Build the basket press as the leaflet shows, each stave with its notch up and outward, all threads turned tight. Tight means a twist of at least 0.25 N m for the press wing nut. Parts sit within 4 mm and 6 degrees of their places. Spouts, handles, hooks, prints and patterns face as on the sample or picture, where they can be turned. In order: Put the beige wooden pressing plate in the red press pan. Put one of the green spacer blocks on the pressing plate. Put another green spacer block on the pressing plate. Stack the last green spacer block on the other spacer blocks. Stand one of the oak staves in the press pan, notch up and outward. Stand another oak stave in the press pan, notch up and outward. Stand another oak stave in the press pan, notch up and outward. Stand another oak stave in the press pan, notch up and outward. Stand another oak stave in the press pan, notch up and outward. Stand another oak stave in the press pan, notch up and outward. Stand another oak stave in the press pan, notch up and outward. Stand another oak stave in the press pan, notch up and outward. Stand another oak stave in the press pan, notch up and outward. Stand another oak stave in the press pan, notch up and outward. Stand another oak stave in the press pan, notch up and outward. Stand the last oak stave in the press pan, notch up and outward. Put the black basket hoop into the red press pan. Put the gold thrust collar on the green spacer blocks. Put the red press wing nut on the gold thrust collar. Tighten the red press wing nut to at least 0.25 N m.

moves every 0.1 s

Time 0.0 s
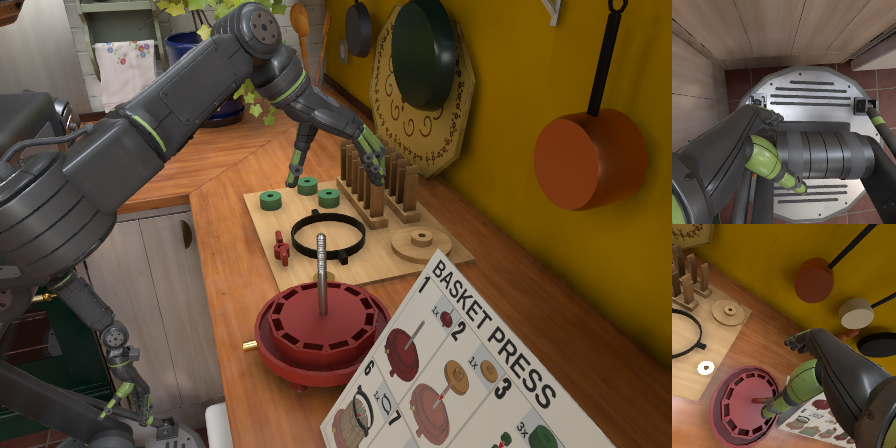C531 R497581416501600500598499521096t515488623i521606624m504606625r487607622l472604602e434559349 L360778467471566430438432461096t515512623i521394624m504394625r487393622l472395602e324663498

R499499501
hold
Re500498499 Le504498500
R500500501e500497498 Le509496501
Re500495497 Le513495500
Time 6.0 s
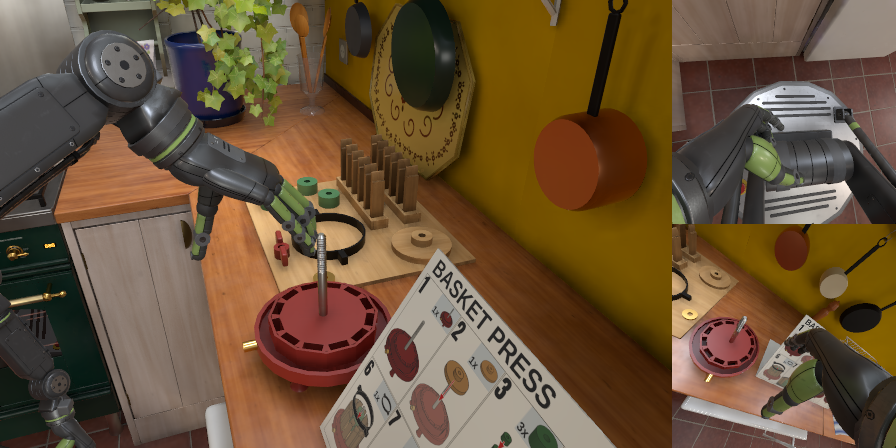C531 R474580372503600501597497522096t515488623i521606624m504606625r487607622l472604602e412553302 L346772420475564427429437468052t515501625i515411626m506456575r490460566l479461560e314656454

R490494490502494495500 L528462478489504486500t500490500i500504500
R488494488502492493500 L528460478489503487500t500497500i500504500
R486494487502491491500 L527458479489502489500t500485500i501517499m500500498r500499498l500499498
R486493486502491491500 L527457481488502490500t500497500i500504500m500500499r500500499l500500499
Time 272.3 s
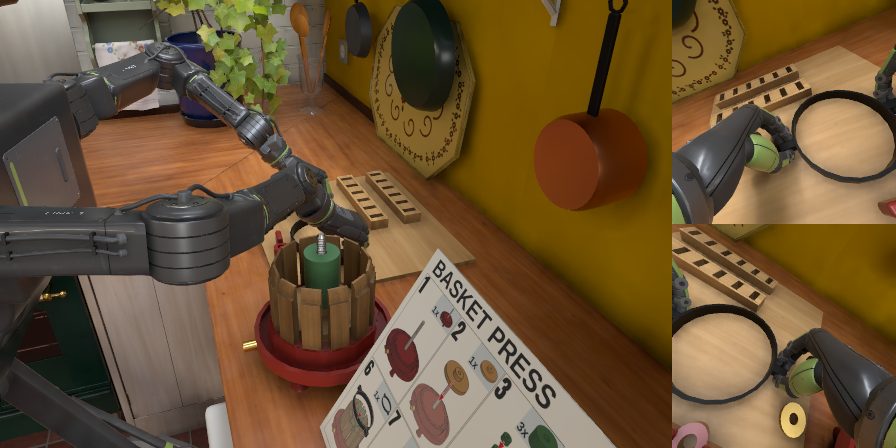C531 R501644460494599516594500533010t515533625i523558626m507558625r490540565l478539559e455581372 L485646504512594468406501466010t515466624i524441625m506440625r490459565l479461559e397575553

Rt502521493i499492497r500500497l501501497 Lt502479492i498511496m499508496
Ri499491497m499490496r500500497 Lr500500497l501499497
Rt501514496i499494498m500492497r500500497l500500498 Lr500500497
R499495499r500500497l500500498 L499496499t502480493l500500498
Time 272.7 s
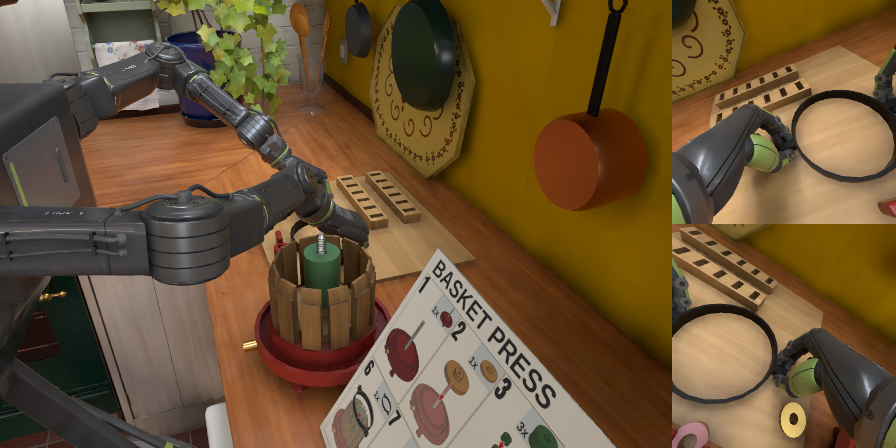C531 R501644460494599516594500533009t515534625i524558625m506558625r490540561l479540555e455581372 L485646504512594468406501466009t515464624i524441625m506440624r491459561l479460555e397575553

R499489499t501515495r500500497l500500498 L499489499r499500497l500500498
R501478496501499500500t501516495i499493498l500501498 L500478496t502483494i498510497m500507497l500500498e500491499
R502467492t502518494m499491496r500501497l500501498 L501467491500499500500t502481493i498511496m500508497r500499497l500499498
R505458486500498500500t502520493i498491497m499490496l500501498 L502458485500498500500t502483494i498510497m500507497l500499498
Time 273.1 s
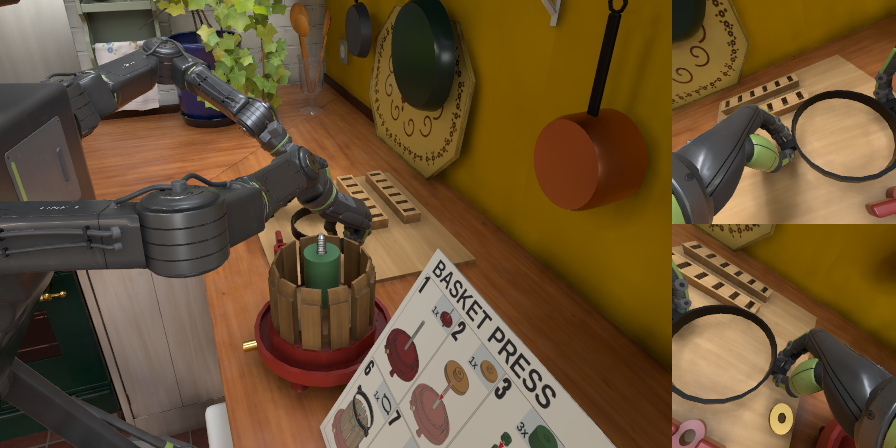C531 R502635458494598517594500534009t515534625i524558626m507558626r490541558l478541553e455577370 L486637502512594468406500465009t515464624i524441626m506440625r490459558l479459552e396572553

R509453481500496500500t502521492m499489495l500501498 L503453480500497500500t502481493i498511496m500508496
R511452478500495500500r499501499 L504452476500496500500t502480493m500509496r499499499l500499499
R512452477500495500500 L505452474500495500500
R513452476500496500500 L505453473500496500500r500499499e518475487
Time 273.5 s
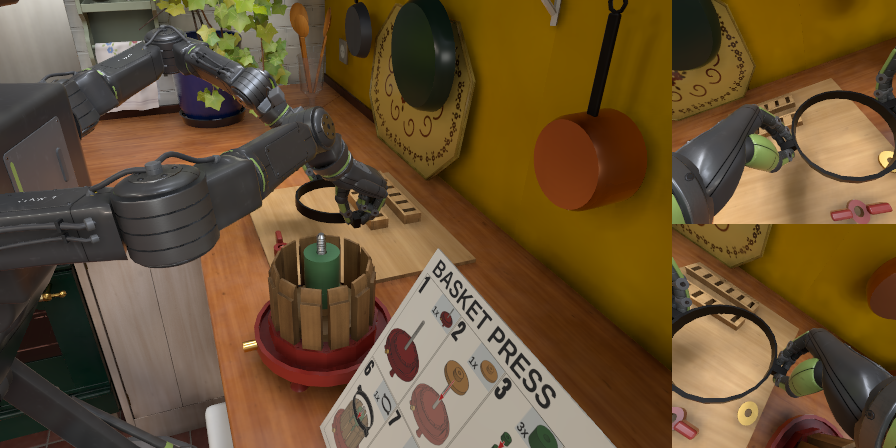C531 R508615449493599516592500540009t515534624i523558626m507558626r490542556l478542551e454567362 L489617492514594468409500459009t515464624i524441626m506440625r490458556l478458551e401566550

R512452476500496500500r500502499 L504453473500496500500r500499499
R511452477500495500500 L504453473500496500500
R512452477500495500500 L504452473500496500500
R511454477500496500500 L505453474500496500500
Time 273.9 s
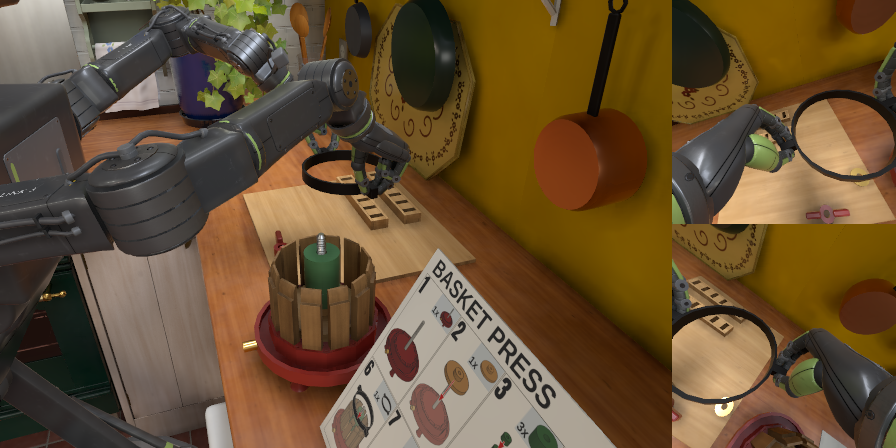C531 R513597441492599515589500546009t515534624i523558626m507558626r490543556l478542551e453560358 L491599483516594469411500454009t515464624i524441626m506440625r490457556l478458551e409555543

R511455478500496499500 L505456474500496500500e516472477
R508461481500497499500 L504462478500497500500
R504471485500498500500 L502471483
R501483491 L500482490
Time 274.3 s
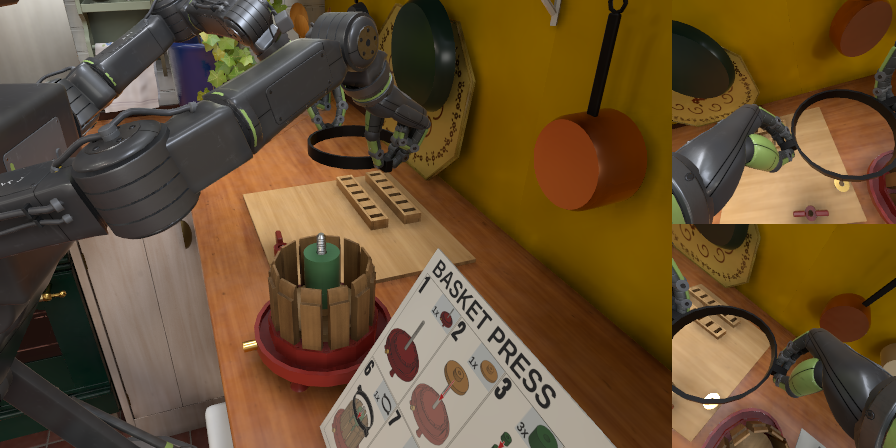C531 R517581432492599515587500550009t515534624i523558626m507558626r490543556l478542551e451555358 L494583473517594470413500450009t515464624i524441626m506440625r490457556l478458551e414545536

R500492496 L499492496
L499497499500500499500
R498498500
hold
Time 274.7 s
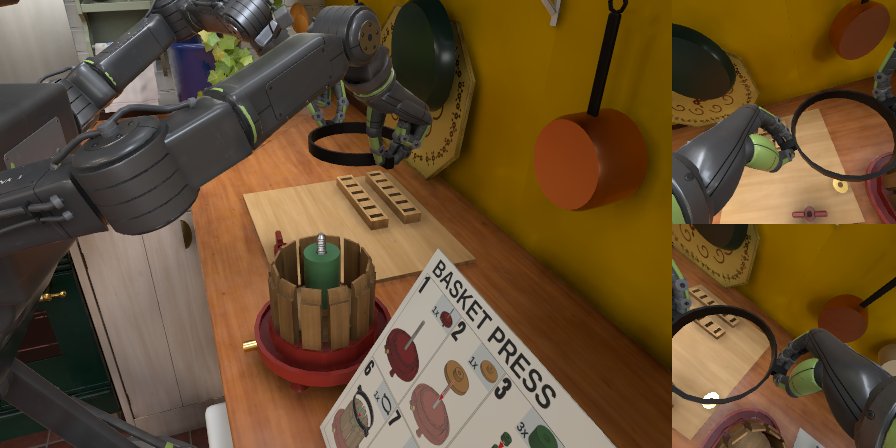C531 R518580432492599514587500550009t515534624i523558626m507558626r490543556l478542551e451554358 L494582473518594470413500450009t515464624i524441626m506440625r490457556l478458551e415544535

B498496496
B491486486
B482473472
B474463460
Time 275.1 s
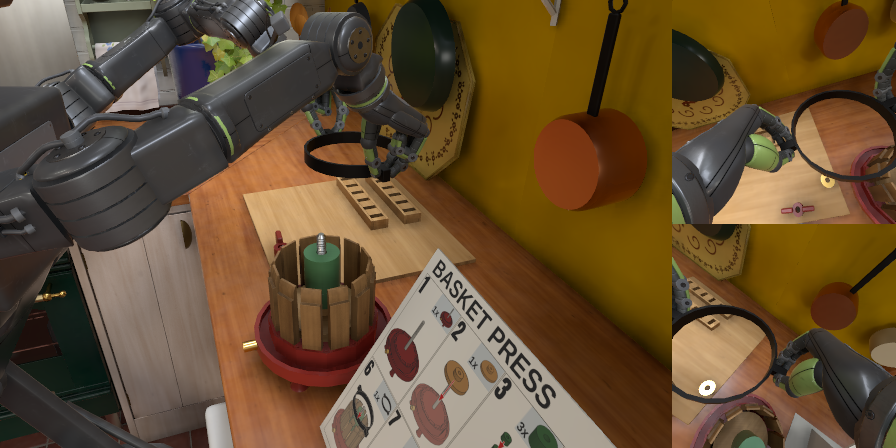C531 R515581423492599514589501547009t515534624i523558626m507558626r490543556l478542551e445554348 L494583464516593468411500454009t515464624i524441626m506440625r490457556l478458551e416544527

B471458454
B472459456
R499499503 B478466465
B487479479
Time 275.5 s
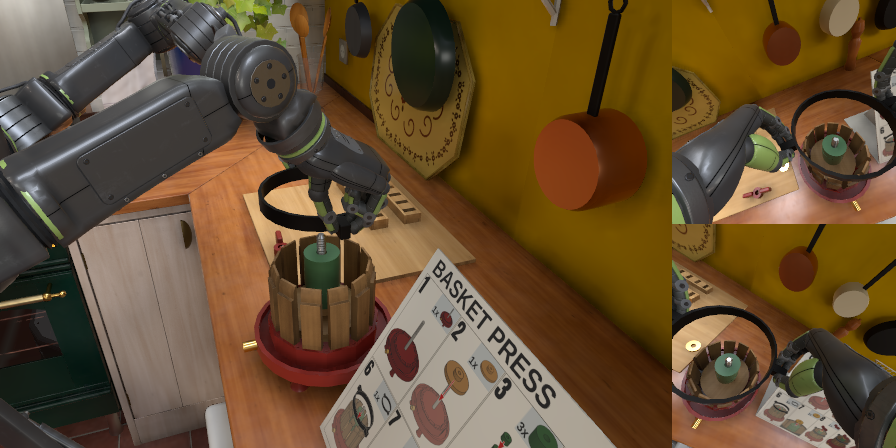C531 R499579379495598517594499534009t515534624i523558626m507558626r490543556l478542551e423554322 L483581423513594468406501466009t515464624i524441626m506440625r490457556l478458551e417544502

hold
hold
hold
L497498498500500500500
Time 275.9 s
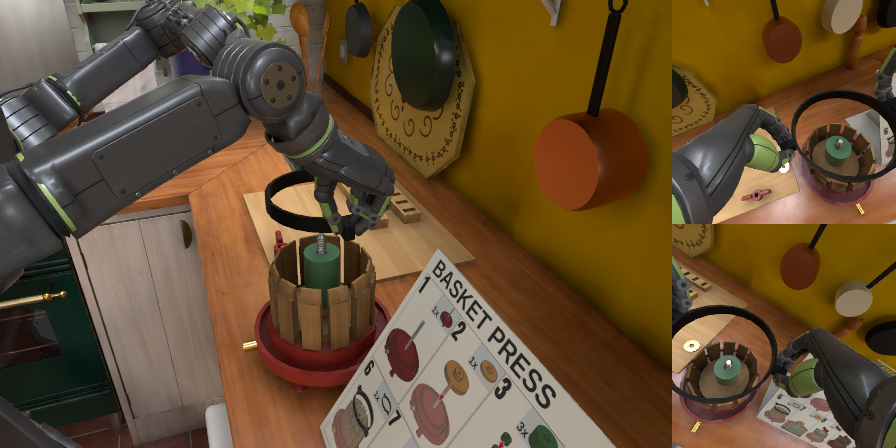C531 R502581383494599515594501534009t515534624i523558626m507558626r490543556l478542551e422554321 L486583427512594467406500466009t515464624i524441626m506440625r490457556l478458551e417545500

hold
Rt501520493m498488494
hold
L500499501
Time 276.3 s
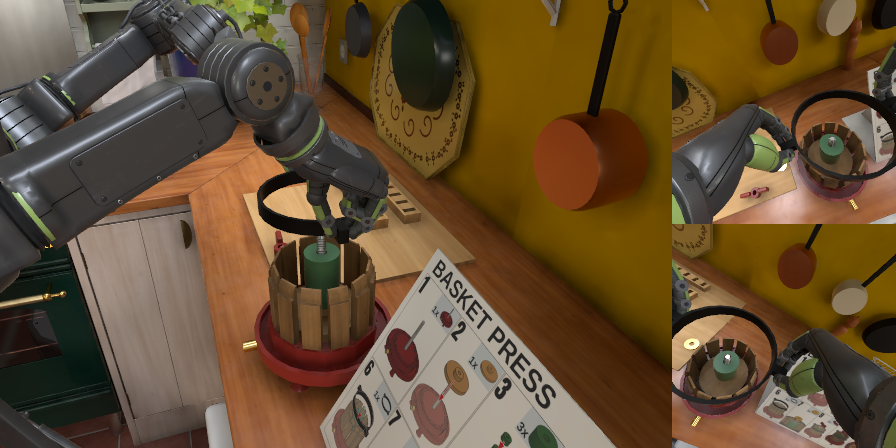C531 R500580380495599516594500534009t515534624i523558626m506558626r490543556l478542551e421554319 L484582424512594467406501466009t515464624i524441626m506440625r490457556l478458551e418544500

hold
hold
R498505500 L498505500
R498513499 L497513500
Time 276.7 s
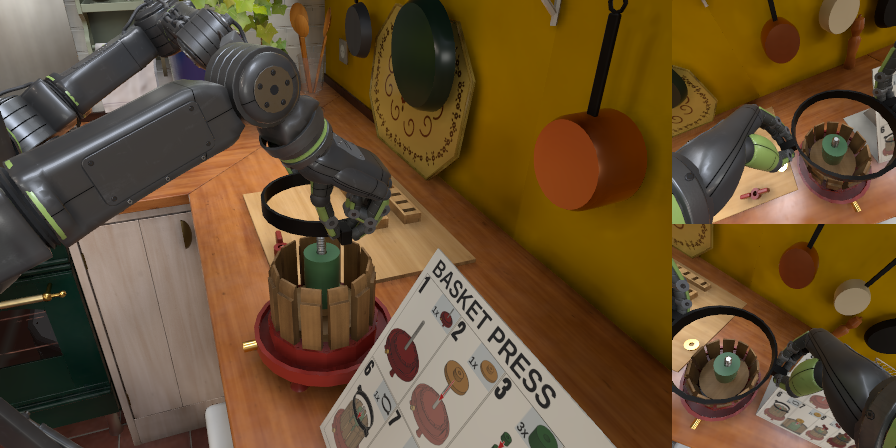C531 R500581381494599516594500534009t514534624i523558626m505557626r490543556l478542551e422555319 L485583425512594467406500466009t515464624i524441626m506440625r490457556l478458551e418545500

R499524500 L498524500
R500531501500499500500 L500530501
R500530501 L500530501500499500500
R499525500 L499524501e504507499
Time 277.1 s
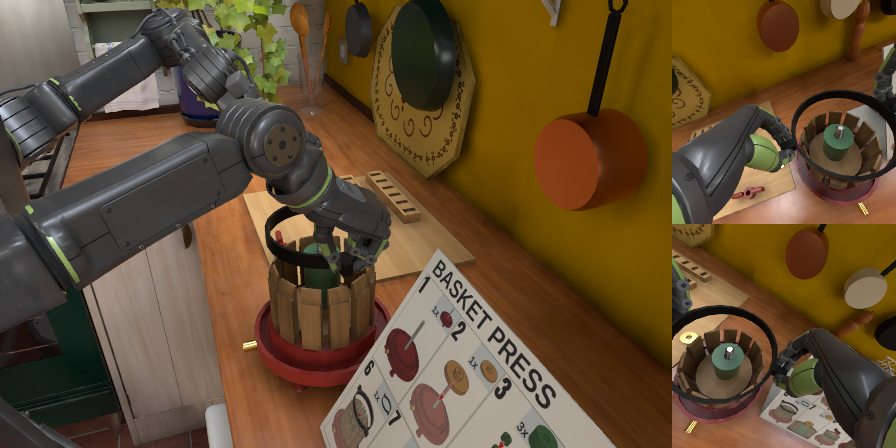C531 R501593382494599516594500535009t514534624i523558626m505557626r490543556l478542551e423561317 L485595426512594467406500466009t515464624i524441626m506440625r490457556l478458551e419550501

R498519499 L498519500
R497513499 L498513499
R498506499 L497507499
R498501499
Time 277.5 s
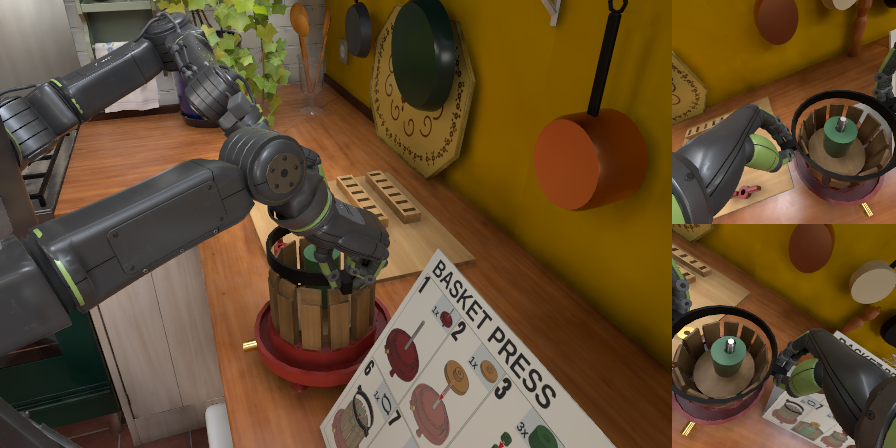C531 R501600382494599516594500535009t514534624i523558626m505557626r490543556l478542551e423564316 L485602426512594467406500465009t515464624i524441626m506440625r490457556l478458551e420552502

hold
hold
L499498499
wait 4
R497499498501500499500 L498498499501500499500
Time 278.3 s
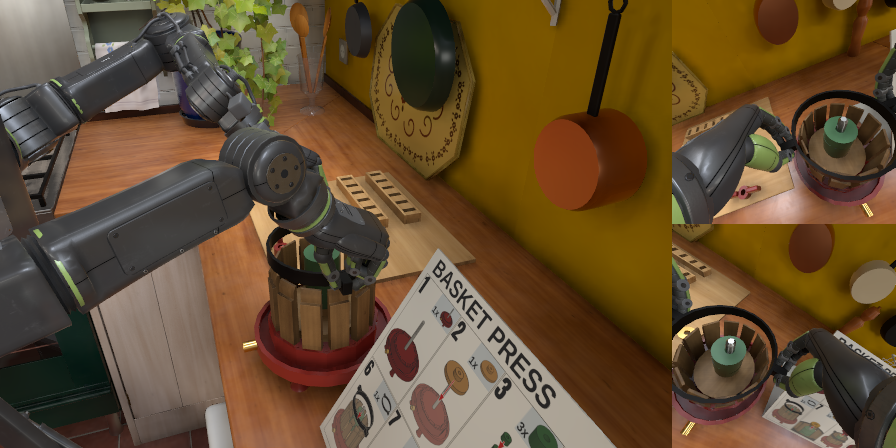C531 R501600382494599516594500535009t514534624i523558626m505557626r490543556l478542551e423564316 L485602426512594467406500465009t515464624i524441626m506440625r490457556l478458551e420552502

R496501497 L497500497
R496503495502500498500 L496501496502500498500
R497503496 L497502497
R498503498 L498502498
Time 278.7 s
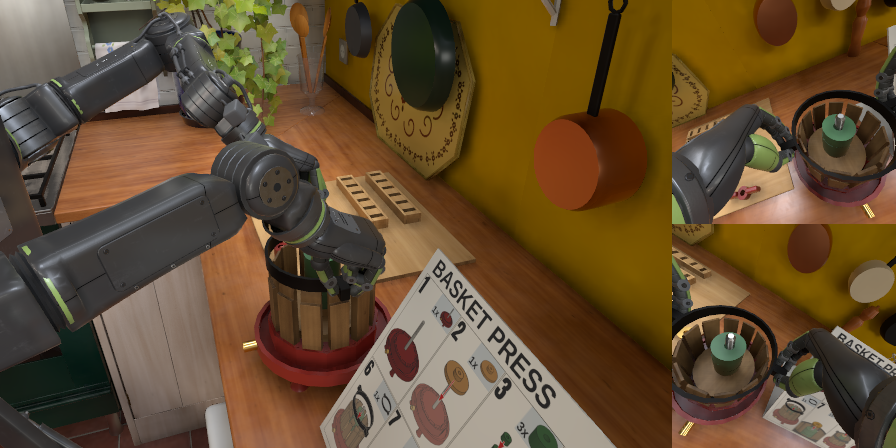C531 R500602381496598518594497535009t515534624i523558626m505557625r490543556l478542551e422566313 L484603425514594469406503465009t515464624i524441626m506440625r490457556l478458551e421552501

R499503499 L498503499
R499504500 L498504500
R498504500 L498504500
R498504499 L499504500
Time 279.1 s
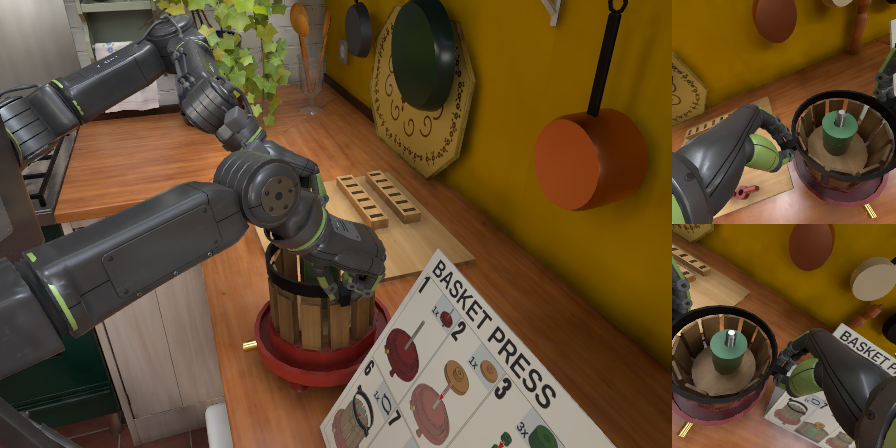C531 R500604381496598518594497535009t515534624i523558626m505557625r490543556l478542551e422567313 L484606425514594469406503465009t515464624i524441626m506440625r490457556l478458551e421553501

R498503499 L499504499
R498504499 L498504499
R498504499 L498503499
R498504499 L498503499
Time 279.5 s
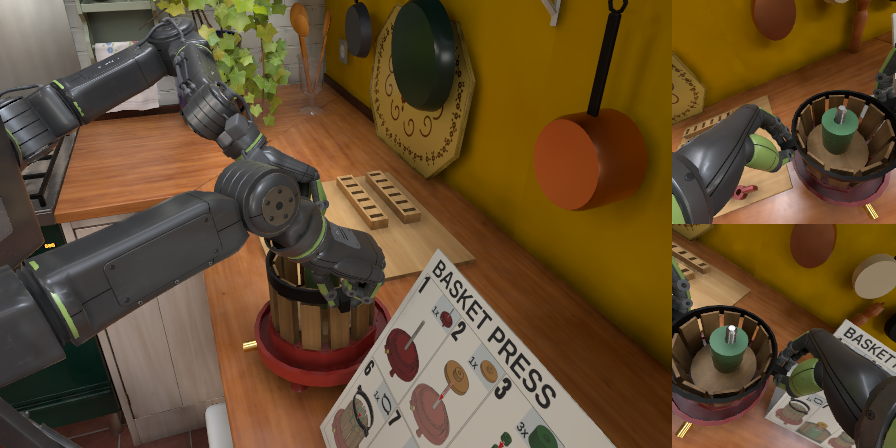C531 R500607381496598518594497535009t515534624i523558626m505557625r490543556l478542551e422568312 L485608425514594469406503465009t515464624i524441626m506440625r490457556l478458551e422554501

R498504499 L499504500
R498504499 L499504500
L499502500
R499501499 L498502499
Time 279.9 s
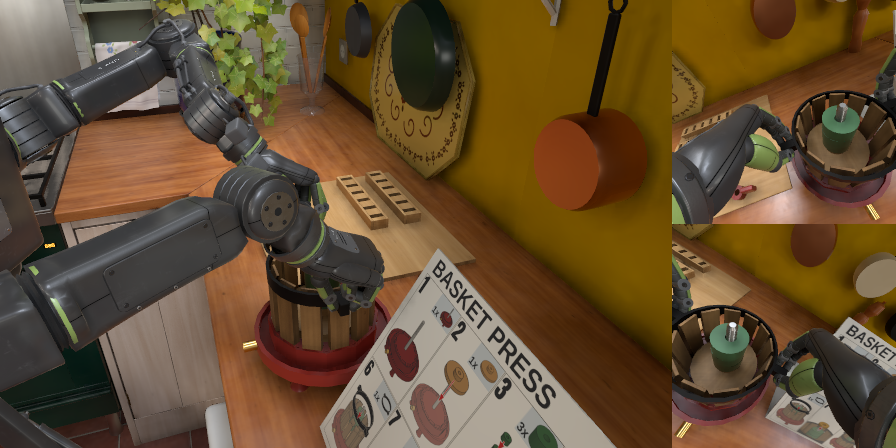C531 R500608381497598518594497535009t515534624i523558626m505557625r490543556l478542551e422569312 L485610425515594469406503465008t515464624i524441626m506440625r490457556l478458551e422555501

hold
Rt501519493i499492497
R499499499 L499499499500500500500
hold
L499499499
hold
R498498499 L498498499t503481493
hold
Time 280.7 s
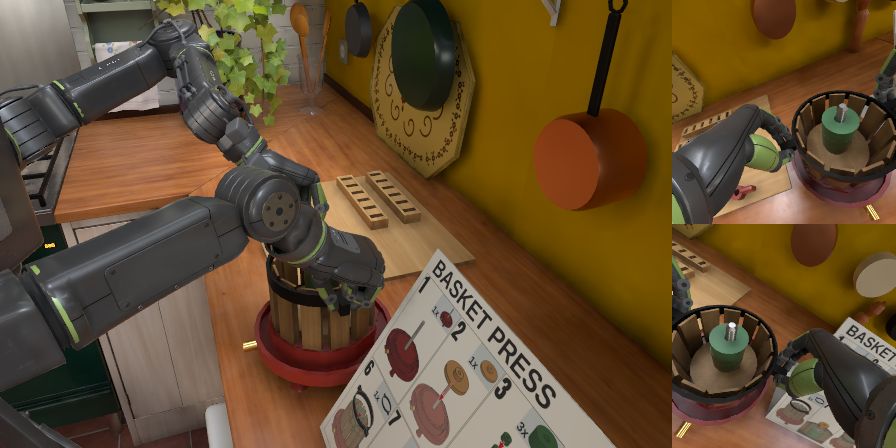C531 R500608381496598518594497535009t515534624i523558625m505557625r490543556l478542551e422569312 L485610425515594469406503465008t515464624i524441626m506440625r490457556l478458551e422555501

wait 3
R499500499t500511497i500496499m500494497 L499500499t501489497i499506498m499505498
R499501499t500501500i500499500m500499500 L499501499t500499500i500501500m500501500
R498502499t500498500i500502500m500502500 L498502499t500502500i500498500m500498500
Rt500496500i500504500m500504500 Lt500504500i500496500m500496500
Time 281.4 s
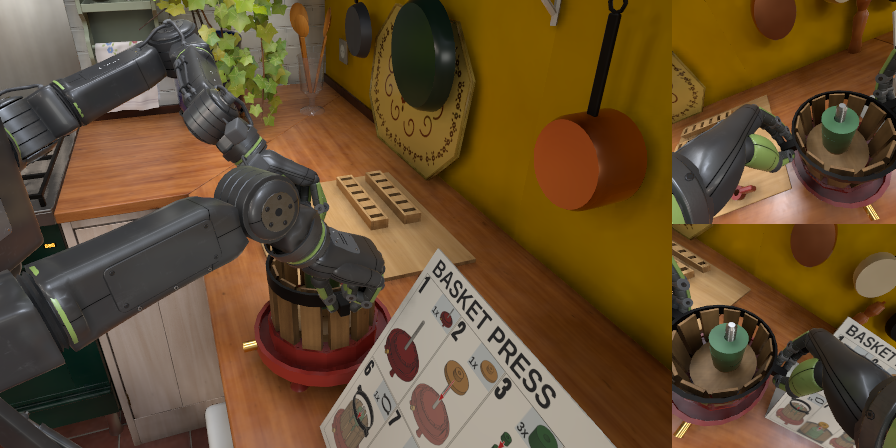C531 R500608380497598518594497535012t515532625i524559626m505558626r490543556l478542551e422569312 L484610425515594469406503465012t515466625i524440626m506439625r490457556l478458551e422555501

Rt500494500i500508500m500508500r500499502l500499501 Lt500507500i500494500m500493500r500501502l500501501
Rt500495500i500507500r500498504l500498504 Lt500506500i500495500r500501504l501502503
Rt500498500i500504500r500497505l501497504 Lm500498500l501502506
Rm501501500r500499506l501499505 Lt500501500r500501506l500500504
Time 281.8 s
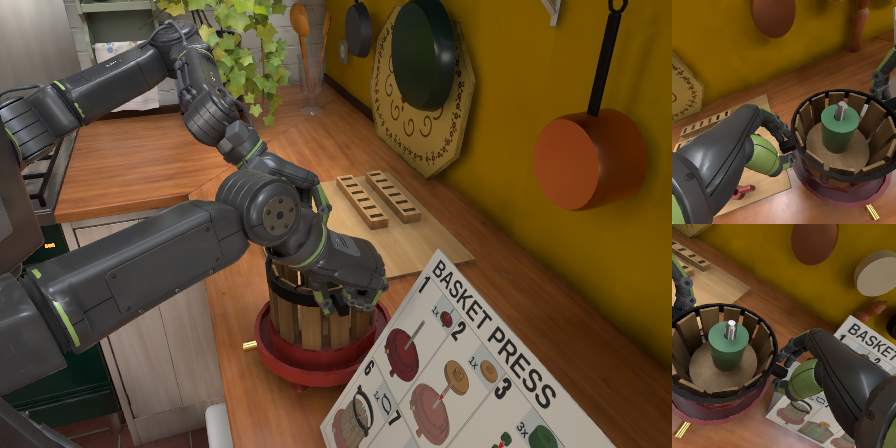C531 R500609380496598518594497535024t514527625i524566626m505566626r490541560l478540554e422569312 L484611424515594469406503465024t515473625i524434626m506433625r490459559l479460554e423555501

Ri500499500 Ll500500502
Rt501501500r500501503l500500503 Li500501500r500501505l500500502
R499496500r500500502 L499496500r500500502
R499491500r500500502l500500502 L499492500r500500502l500500502
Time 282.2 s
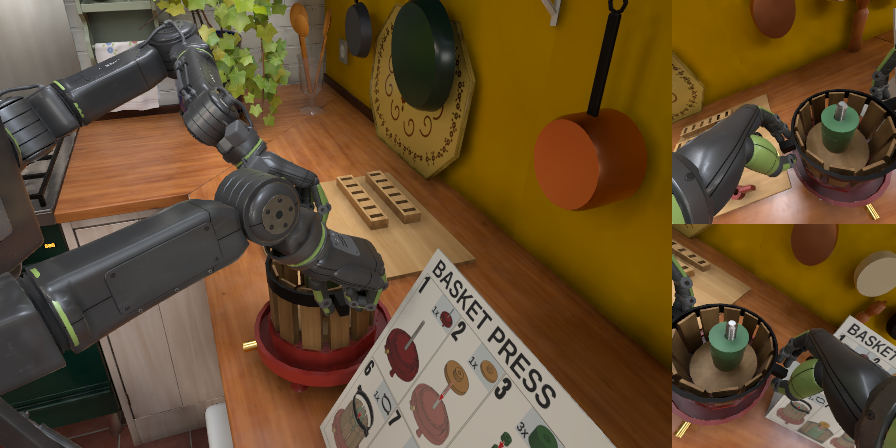C531 R500608380496598518594497535023t515527625i524566626m506566626r490541564l478539558e422569312 L484610425515594469406503465024t515473625i524434626m506434625r490460565l478460558e422555501

R499485500 L499485499
R498479499r500499501 L499479499
R498478499 L498478499
R498481499 L498481499l501501501
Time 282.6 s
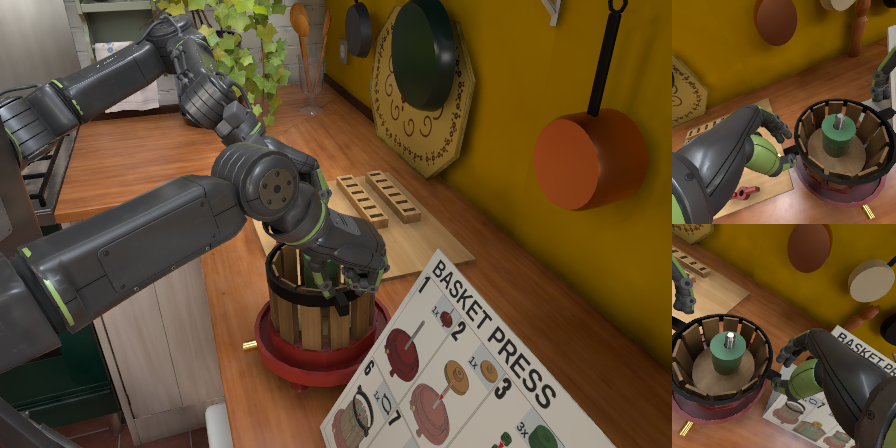C531 R500601380496598518594497535023t515528625i524565626m506566626r490540566l478539559e422565313 L484603425515594469406503465023t515473625i524435626m506434625r490460566l478460559e421553501

R498488500 L499487499
R499494499 L499494499
hold
hold
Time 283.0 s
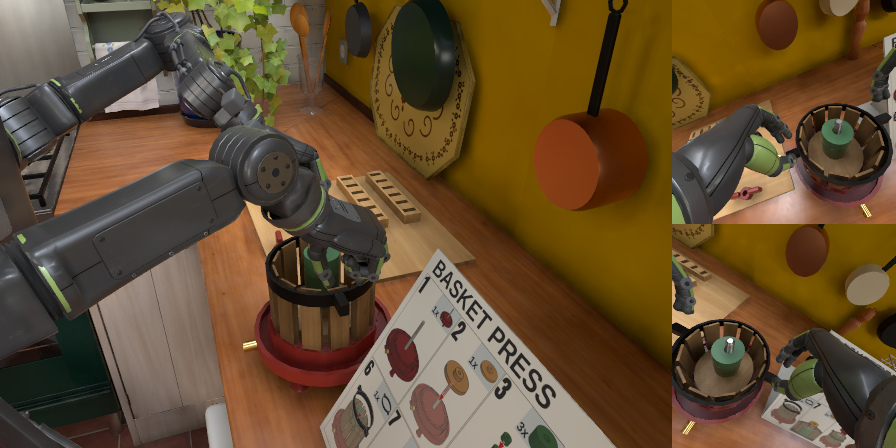C531 R500598380496598518594497535023t515528625i524565626m506566626r490540566l478539559e422564313 L484600425514594469406503465023t515473625i524435626m506434625r490460566l479461560e421552501

hold
hold
hold
R499499500
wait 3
Li500498500m500501500
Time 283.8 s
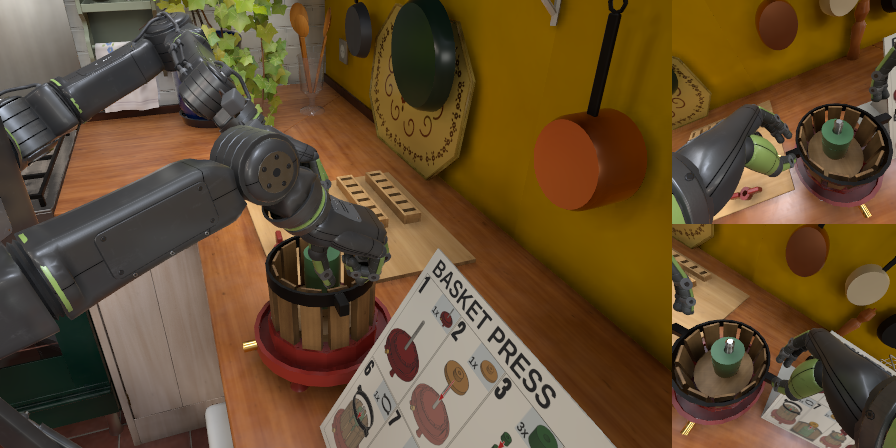C531 R500598381496598518594497535023t515528625i524565626m506566626r490540566l478539559e422564314 L484600425515594469406503465023t515473625i524435626m506434625r490460566l479461560e421552501

Lt500508501i499489502m499508495
Lt500522502i497475502m499520478
Lt500533499i496469499m500522461
Lt500530497i493473496m502511460
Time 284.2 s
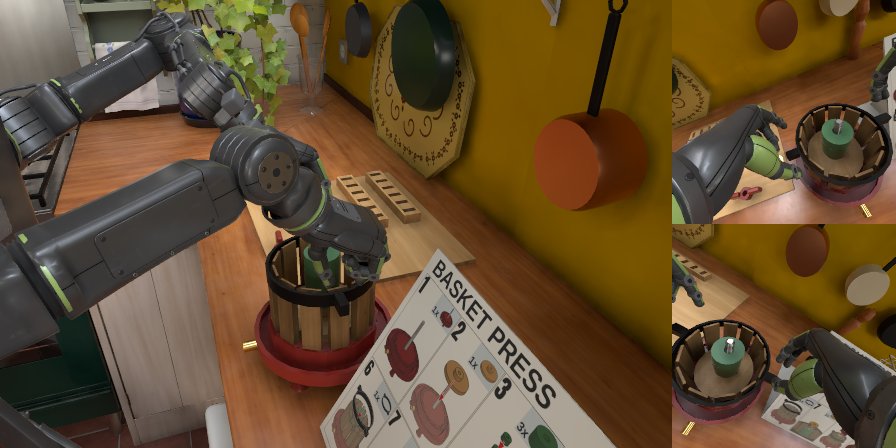C531 R500598381496598518594497535023t515528625i524565626m506566626r490540566l478539559e422564314 L484600425515594469406503465053t515499626i520405627m506457593r490460566l479461560e421552501

Li494484496m501501475
Lm500499489
hold
Lm500501498
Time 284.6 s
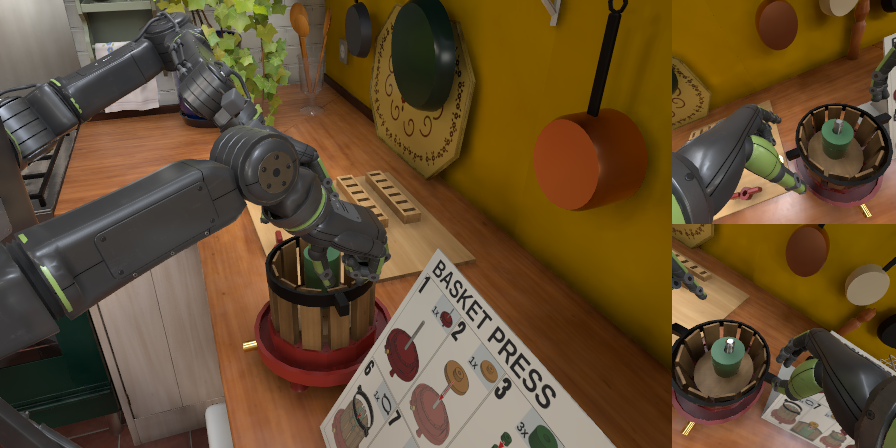C531 R500598381496598518594497535023t515528625i524565626m506566626r490540566l478539559e422564314 L484600425515594469406503465071t515511623i515394624m506456575r490460566l479461560e421552501

R498498497 L499501501t501486501i500510502
R497497491500500499500 L501507505t501485501i500511502
R495495483500499494500 L503516510502503501500t500487498i499513500e498505505
R493493475501498487500 L506525515506508502500t500491493i500511493
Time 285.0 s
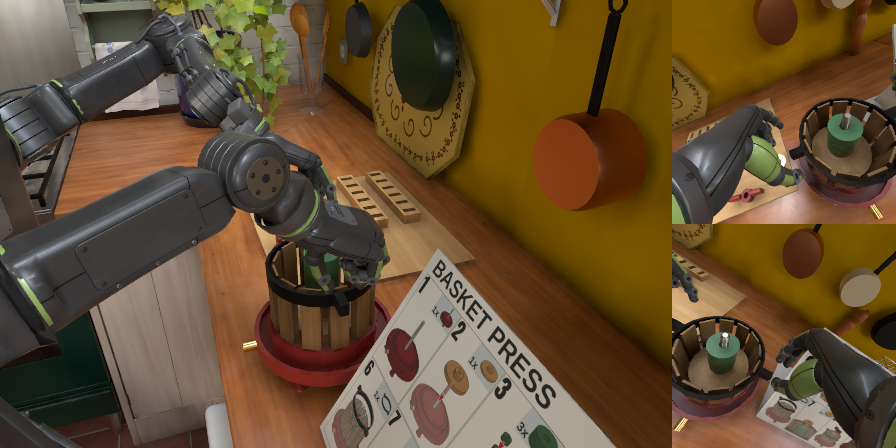C531 R500597377500598518593494535023t515528625i524565626m506566626r490540566l478539559e420564310 L485604427513594470406503467050t516497624i515407626m506457574r490460566l479461560e420553502

R491492469502497481500 L509532519509513503500t500489486i500511488
R489491466503497478500 L510541523511517504500t501491491i500508493
R489491465504496477500 L511546525513519503500t500495499i501506498m500500498r500500499l500500499
R490492466504495477500 L511549526514519502500t500500496i501503493m500499500r500501500l500499500e503515502
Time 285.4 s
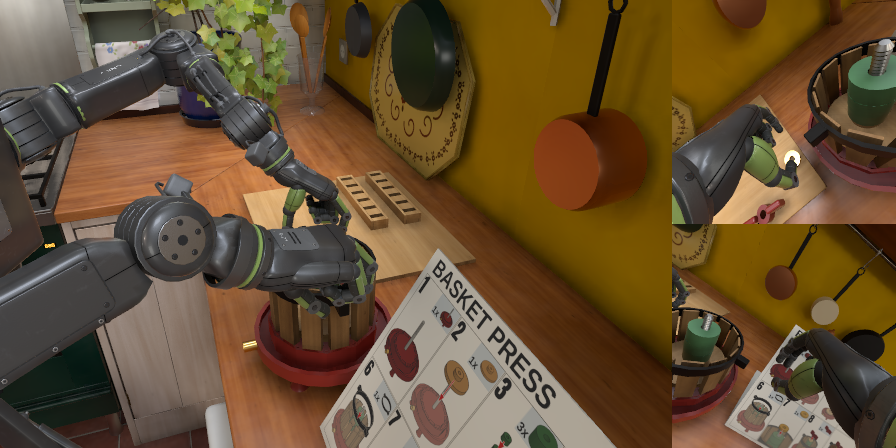C531 R498593361533591524583460539023t515528625i524565626m506566626r490540566l478539559e408569290 L490624439501599486400500494031t516485615i516421616m506457573r490460566l479461559e420560506

R490493467504494477500 L509547522513518502500t498500495i500501492m500500501r500500501l500500501e505514499
R491492468505494479500 L506542516511515501500t500500494m500500501r500500501l500500501e506512497
R492493471504496484500 L504535510508511500500e507512495
R494494479503498491500 L502525505504506499500r500500499e506509495
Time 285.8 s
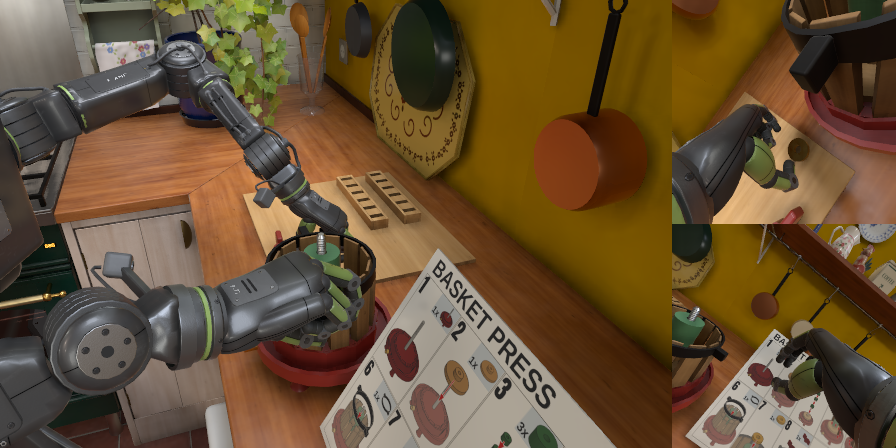C531 R496590350553579532567438540023t515528625i524565626m506566626r490540566l478539559e395577278 L492640446497600500401497512031t516485608i516421609m506456574r490460567l479461560e422566505

R497496488501499496500 L500515503
R499498495 L499506502
hold
hold
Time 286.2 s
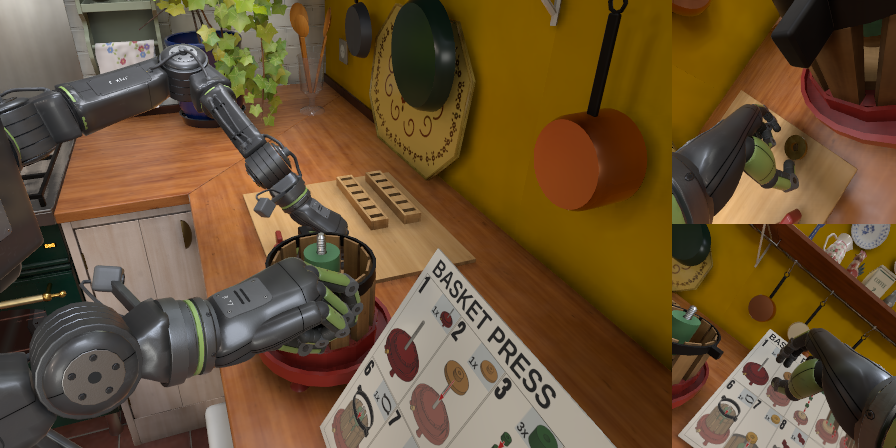C531 R496589346555576534565436540023t515528625i524565626m506566626r490540566l478539559e392577276 L492644446498600500401497514031t516485608i516421609m506456574r490460566l478461560e422567505

hold
R498499500
hold
hold
L499498501
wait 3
L499500499
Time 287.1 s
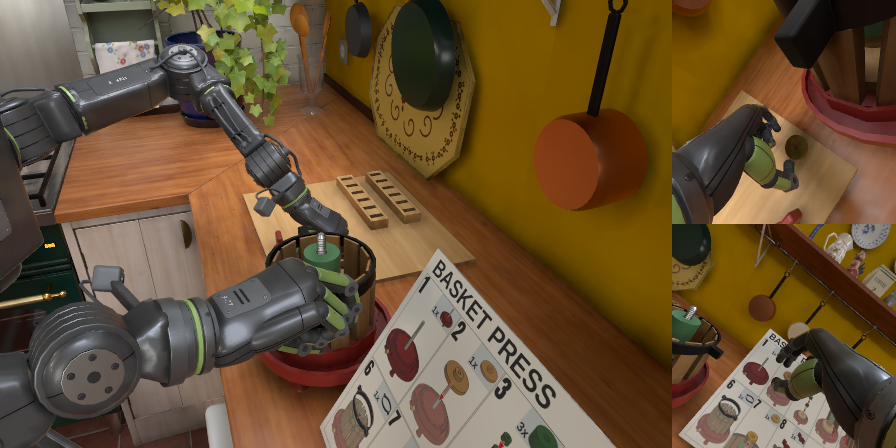C531 R496589346555576534565436540023t515528625i524565626m506566626r490540566l478539559e392577276 L492644447498600500401498514031t516485608i516421609m506456574r490460566l478461560e422567505

L498502498
L497504498
L497504498
L497504498
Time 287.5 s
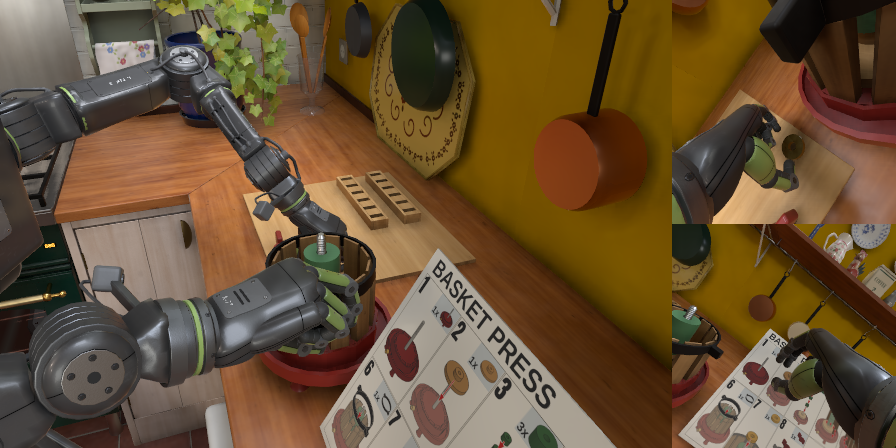C531 R496589346555576534565436540023t515528625i524565626m506566626r490540566l478539559e392577276 L492645446498600500401498514031t516485608i516421609m506456574r490460566l478461560e423568504

L497504498
L498504499
L499504499
L499505500
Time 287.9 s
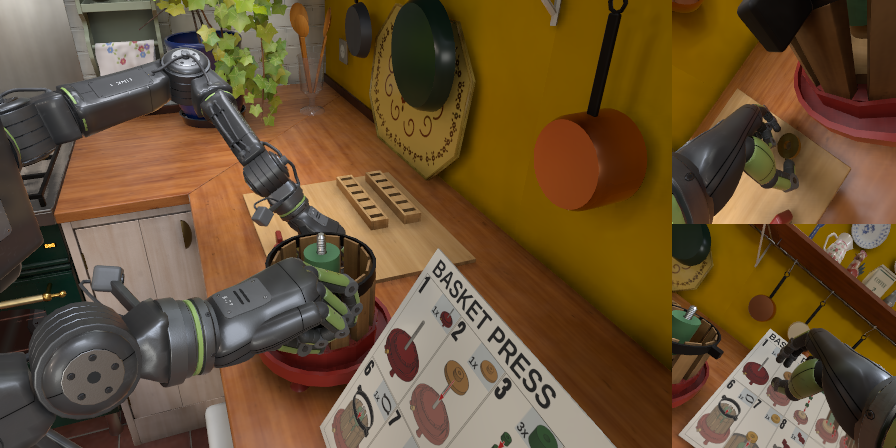C531 R496589346555576534565436540023t515528625i524565626m506566626r490540566l478539559e392577276 L492648445498600500401498514031t516485608i516421609m506456574r490460566l478461560e423569504

L499505500
L499504500
L499503500
L499504500
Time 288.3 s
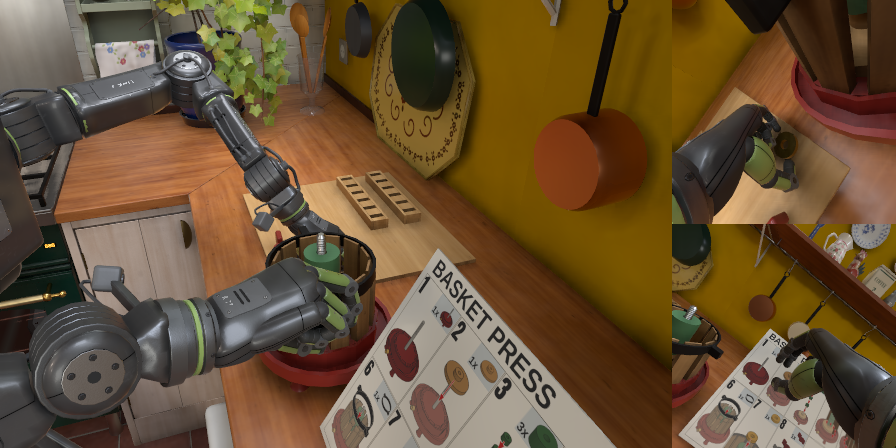C531 R496589346555576534565436540023t515528625i524565626m506566626r490540566l478539559e392577276 L492650445498600500401498514031t516485608i516421609m506456574r490460566l478461560e424570504

L499504500
L499504500
L498498500i500500501
L498498500
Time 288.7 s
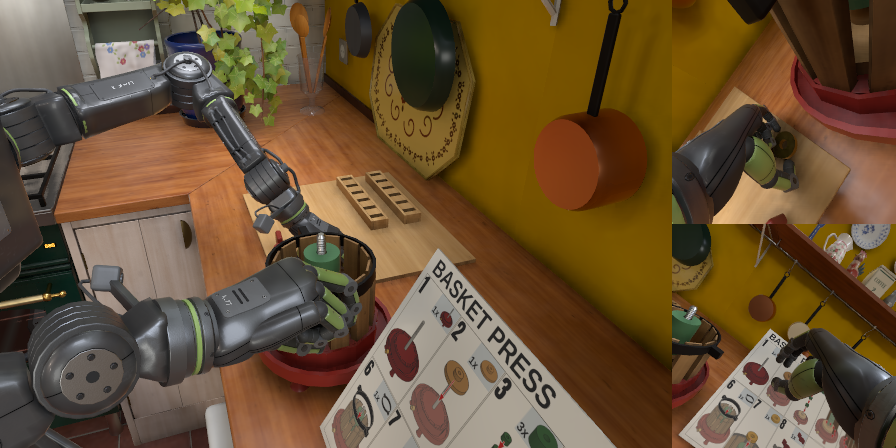C531 R496589346555576534565436540023t515528625i524565626m506566626r490540566l478539559e392577276 L492651445498600500401498514031t516485608i516421608m506456574r490460566l478461560e424571504

hold
hold
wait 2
Lt501495499i501505499
hold
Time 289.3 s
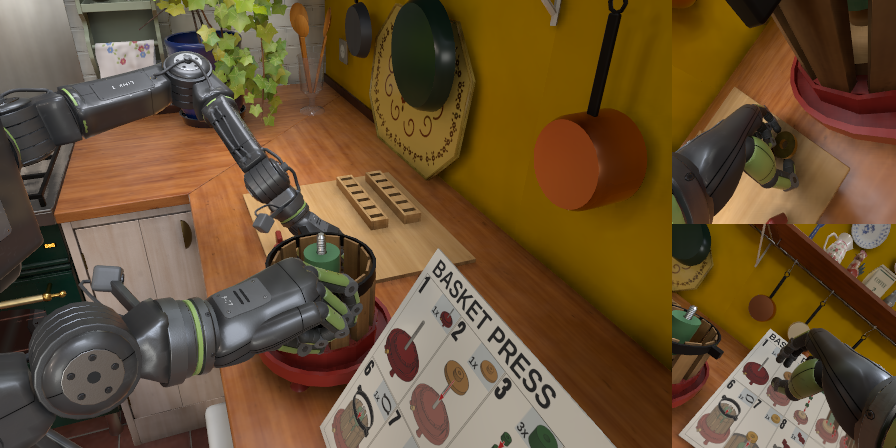C531 R496589346555576534565436540023t515528625i524565626m506566626r490540566l478539559e392577276 L492651445498600500401498514027t516483607i516424608m506456574r490460566l478461560e424571504

hold
Lt500496499i500505500
Li500505500
Li500505500
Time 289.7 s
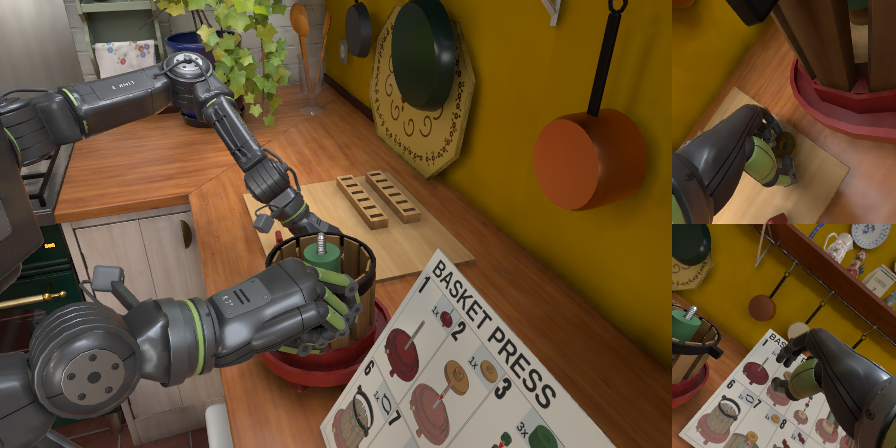C531 R496589346555576534565436540023t515528625i524565626m506566626r490540566l478539559e392577276 L492651445498600500401498514022t516479606i517429608m506456574r490460566l478461560e424571504

Lt500501500i500501499l500500499
Lt500498499i500503498m500500498r500499498l500500498
Lt500495499i501505498m500500497r500500497l501500497
Li501505498m500500497r500500497
Lt500494499i501507498m500500497r500500497l501499497
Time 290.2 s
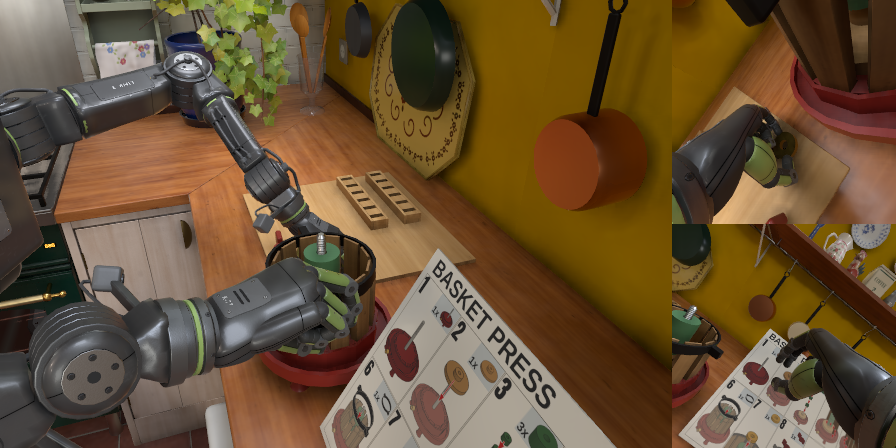C531 R496589346555576534565436540023t515528625i524565626m506566626r490540566l478539559e392577276 L492651445498600500401498514021t516479606i517429608m506456572r490460564l479461558e424571504

Lm500500497r500500497
Lt501494498m500500497r500500497l501500498
Lm500500497r500500497l500500498
L499494500
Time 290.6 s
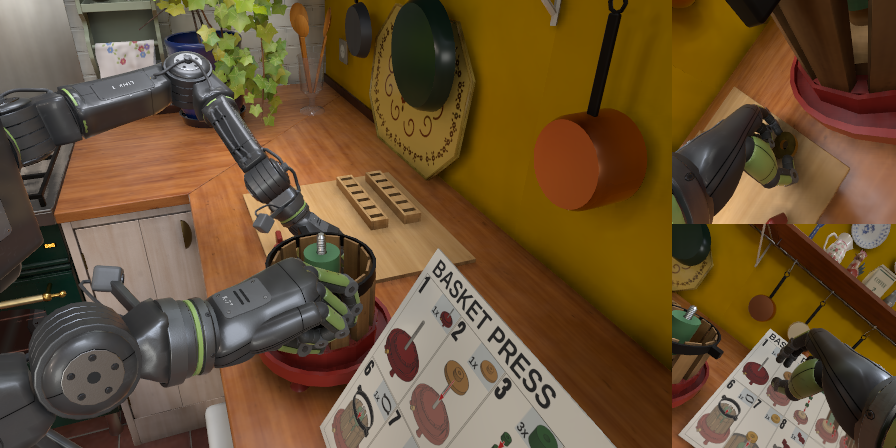C531 R496589346555576534565436540023t515528625i524565626m506566626r490540566l478539559e392577276 L492651445498600500401497514021t517479606i517429608m506456568r490460560l479460555e424571504

L499486500m500500497r500499497l500500498
L499474499500500500500
L499462498m500500497l500499498
L499450496e494478502
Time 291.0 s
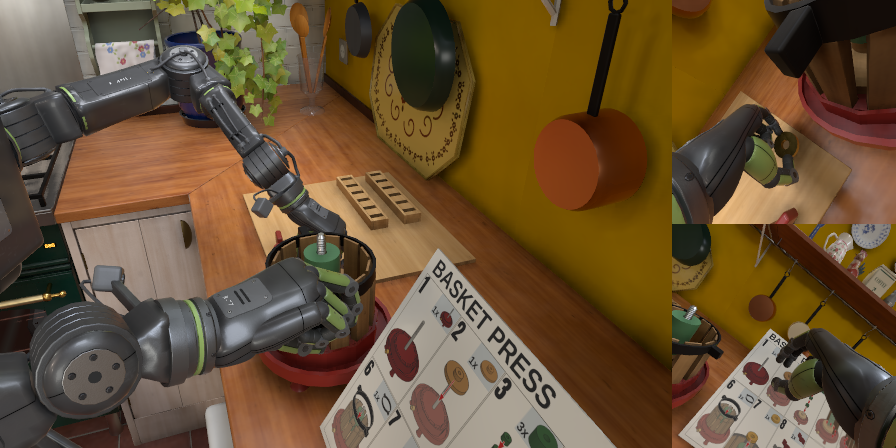C531 R496589346555576534565436540023t515528625i524565626m506566626r490540566l478539559e392577276 L492643445497600500401497514021t517478607i517429608m506456565r491459557l479460552e422567505

L499440492t499494498m500499498r499499499e495475499
L498436487e498473493
L498435482e500473489
L499436478e503473484
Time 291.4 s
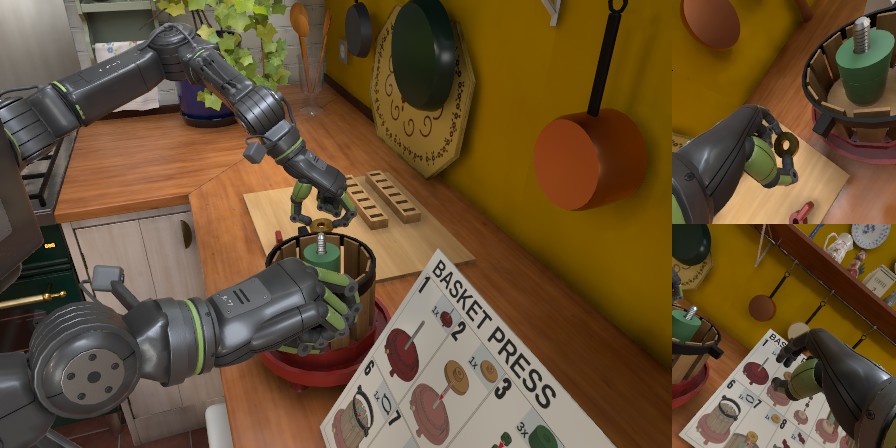C531 R496589346555576534565436540023t515528625i524565626m506566626r490540566l478539559e392577276 L492615440498600500401498514021t517478607i517429608m506455563r490458556l478459551e420556503

L499438474e505473479
L499440471e506472474
L498441468e506473471
L498441467e506474467
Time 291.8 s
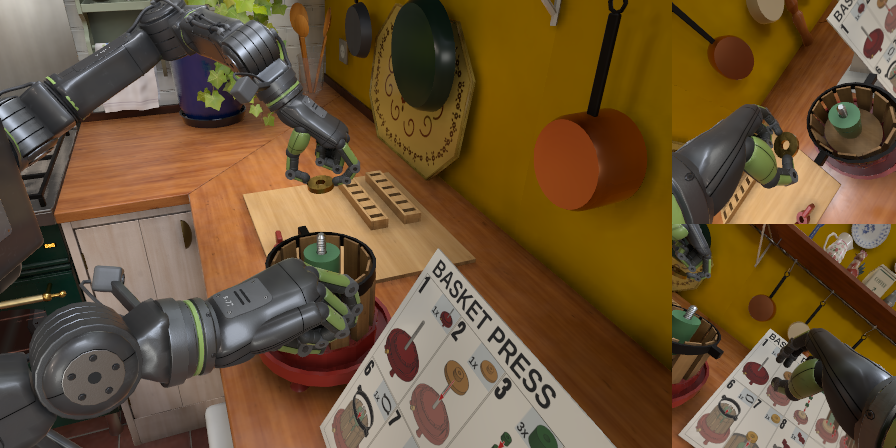C531 R496589346555576534565436540023t515528625i524565626m506566626r490540566l478539559e392577276 L492589428497600500401497514021t517478607i517429608m506455563r490458556l478459551e423544493

L498441467e505474464
L498441468e503475462
L498441468e502476459
L498463469e503484463
